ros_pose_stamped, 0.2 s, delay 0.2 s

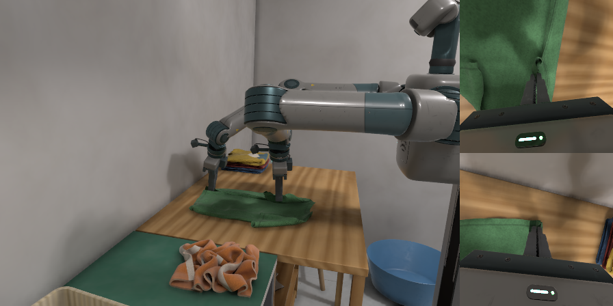R 784 -83 784, 21 -31 -93, -4 -95 31, 2. L 507 -40 794, 0 -28 -96, 21 -94 27, 4. Base. Camera 333 1152 1254, 28 -93 -24, -96 -30 1
right_pose: {position: {x: 0.7842, y: -0.0835, z: 0.7837}, orientation: {x: 0.982, y: -0.001, z: 0.106, w: 0.158}}
right_gripper: {position: 0.0023}
left_pose: {position: {x: 0.5073, y: -0.0405, z: 0.7942}, orientation: {x: 0.985, y: 0.105, z: -0.012, w: 0.139}}
left_gripper: {position: 0.0043}
base: {forward: 0.0000, left: 0.0000, turn_left: 0.000}

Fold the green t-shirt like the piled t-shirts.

right_pose: {position: {x: 0.7847, y: -0.0671, z: 0.7856}, orientation: {x: 0.988, y: 0.005, z: 0.102, w: 0.119}}
right_gripper: {position: 0.0263}
left_pose: {position: {x: 0.5084, y: -0.0227, z: 0.7932}, orientation: {x: 0.986, y: 0.105, z: -0.015, w: 0.131}}
left_gripper: {position: 0.0303}
base: {forward: 0.0000, left: 0.0002, turn_left: 0.000}
